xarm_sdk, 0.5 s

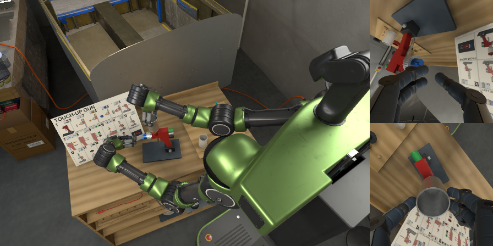R 606 225 1189, -1 0 -100, -65 76 0, 49, tips 0 -32 145, 12 34 146, -12 34 147. L 633 345 1075, 27 -80 -54, 86 45 -25, 11, tips 0 15 146, 12 -13 146, -12 -13 147. Base. Camera -84 457 2066, 52 -32 -79, -53 -85 -1
right.set_servo_cartesian([605.8, 225.5, 1188.9, 179.7, -0.3, -139.6])
right.set_gripper_position(329)
right.move_thumb(0.0, -32.4, 144.9)
right.move_index(11.5, 33.6, 146.3)
right.move_middle(-11.5, 33.5, 146.6)
left.set_servo_cartesian([633.2, 344.6, 1074.9, -155.4, 53.5, 138.2])
left.set_gripper_position(73)
left.move_thumb(0.0, 14.6, 145.6)
left.move_index(11.5, -13.3, 146.4)
left.move_middle(-11.5, -13.4, 146.8)
base.move(0.0, 0.0, 0.0)

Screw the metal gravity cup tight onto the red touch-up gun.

right.set_servo_cartesian([604.7, 226.2, 1188.9, 179.8, -0.2, -77.9])
right.set_gripper_position(380)
right.move_thumb(0.0, -36.6, 144.9)
right.move_index(11.5, 35.9, 146.4)
right.move_middle(-11.5, 36.8, 146.7)
left.set_servo_cartesian([633.2, 344.4, 1075.1, -155.4, 53.5, 138.2])
left.set_gripper_position(75)
left.move_thumb(0.0, 14.6, 145.5)
left.move_index(11.5, -13.9, 146.4)
left.move_middle(-11.5, -13.3, 146.9)
base.move(0.0, 0.1, 0.0)
